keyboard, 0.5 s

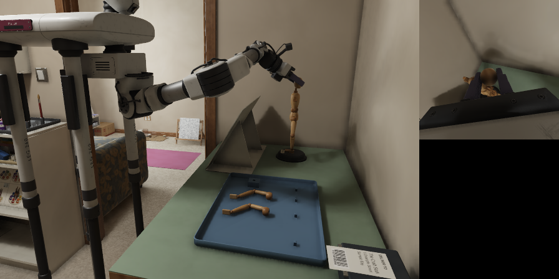R 362 123 1264, 81 55 23, 24 5 -97, 32. Base. Camera 477, 0 28 96, 100 1 0

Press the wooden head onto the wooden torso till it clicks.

> d6 f2 w48 x32
